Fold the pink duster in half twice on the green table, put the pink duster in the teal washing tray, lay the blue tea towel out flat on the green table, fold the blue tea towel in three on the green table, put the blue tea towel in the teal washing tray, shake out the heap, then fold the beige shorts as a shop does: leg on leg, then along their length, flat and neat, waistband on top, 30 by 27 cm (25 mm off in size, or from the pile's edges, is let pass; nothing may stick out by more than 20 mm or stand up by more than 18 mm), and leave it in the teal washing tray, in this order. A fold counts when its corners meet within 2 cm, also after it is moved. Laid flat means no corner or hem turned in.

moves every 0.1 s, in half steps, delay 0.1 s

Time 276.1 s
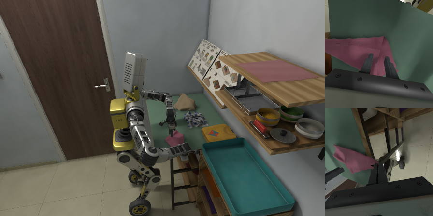C532 R522758487492585552514553416002e475682417 L507754539500600500476500597032e500704612

L504526479
L502522484
L502516488
L502508495
hold
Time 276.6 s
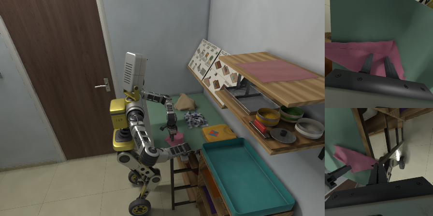C532 R522758487492585552514553416002e475682417 L508760534500600500475500597032e500707606

L500500500
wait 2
L498504496
L498508494
L497510493
L498510494
L498506496
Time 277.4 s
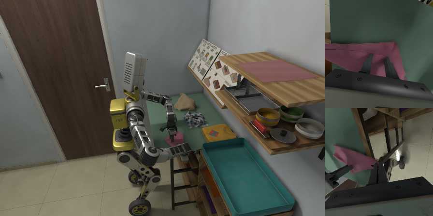C532 R522758487492585552514553416002e475682417 L507761533500600500475500597032e499708605

hold
L500500500500500500497
L500500500500500500496
hold
hold
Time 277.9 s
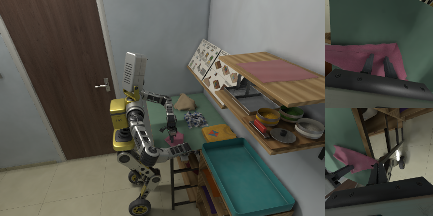C532 R522758487492585552514553416002e475682417 L507762533500600500475500597028e499709605

L500502500
L500504500
L500504500500500500503
hold
L501504502
L501506502
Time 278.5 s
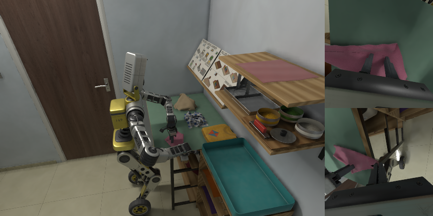C532 R522758487492585552514553416002e475682417 L507762533500600500475500597031e499709605

L500506500
L500508500
hold
L501506502
L500506500500500500495
hold
L501504497500500500496
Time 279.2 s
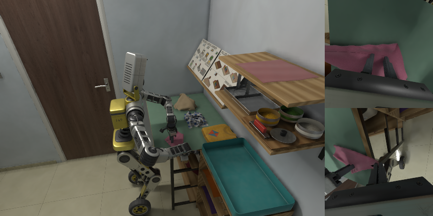C532 R522758487492585552514553416002e475682417 L507763533500600500475500597027e499709605

L502504495
L502506495500500500496
hold
L500504496498500501496
L501504493
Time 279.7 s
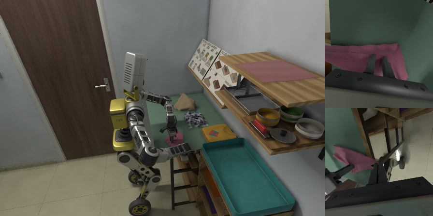C532 R522758487492585552514553416002e475682417 L507763532500600500475500597016e499709604

L501504493500500500495
hold
L502506495500502500497
L502506495
L500506496500500500497
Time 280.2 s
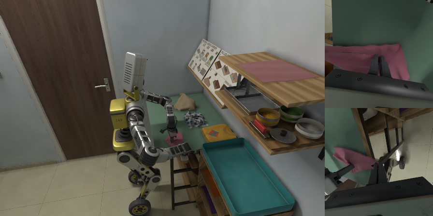C532 R522758487492585552514553416002e475682417 L508763531500600500475500597006e499709602

L501506493
hold
L502504495
L500504496
L500506496
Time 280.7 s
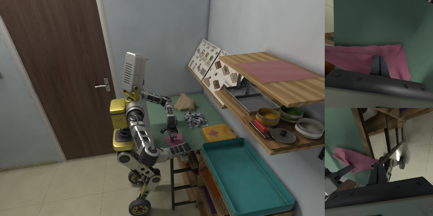C532 R522758487492585552514553416002e475682417 L508763530500600501475499597002e500709601

hold
hold
R498490501496498500500 L499490498498500501500
R494476501490498498500 L500470500
R492462501487494495500 L502450504497502499500
R491452504484490494500 L501438506497504499500
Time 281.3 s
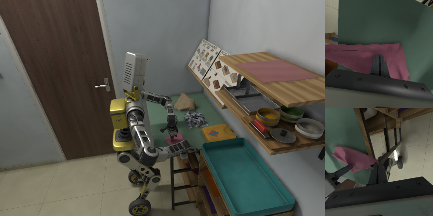C532 R521755487492588548516548414002e475682417 L508758530500600500475500597002e500708601

R490444507482488493500 L500432511500506500500
R488438507483484490500 L501428513500508500500e512460508
R489432509483480490500 L501424513500510500500e516438513
R490430511483480492500 L502424514500510500500e515432515
R488430512483480492500 L503426516500508500500e512428517
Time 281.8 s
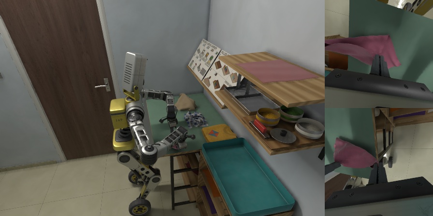C532 R518738489494595532532532411002e475679417 L508739533500600499482501598002e503697604

R488430512483480492500 L503426516501508502500e508426514
R490430511486480493500 L505426515501510502500e505424515
R490430511489480494500 L505426515500510500500
R488430512491480495500e523470514 L505426515500508500500e497440512
R488430512492480497500e524466516 L505426515500508500500e493432514
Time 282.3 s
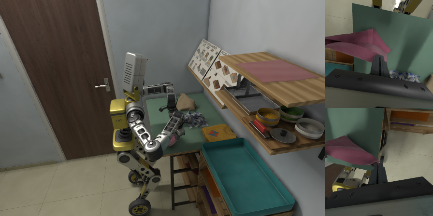C532 R515718492497598518550517415002e481674420 L509718537500600499491501600002e505678609

R488432512492478497500e525466517 L506426515500510500500e490430511
R489434514492478497500 L506428515500510500500e486434513
R490438511494482496500 L506434515500508500500e486444508
R491446508494484496500 L506444513501506502500e485450506
R494458507497488497500 L506456508501504502500e485454505
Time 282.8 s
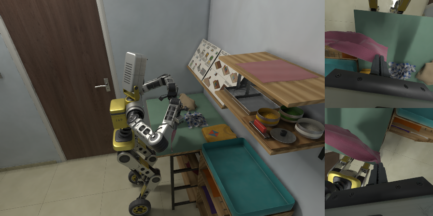C532 R512700496498599511566509425002e487665424 L511699541500600499499501600002e502660612

R496470506497492499500 L505468507500504500500e488468503
R497484503 L502484504
L501496502
R500500500500498500500
hold
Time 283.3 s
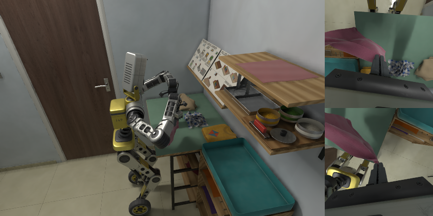C532 R511694497498600509569508428002e490661427 L511693543500600499501501600002e500654613

hold
hold
hold
hold
hold
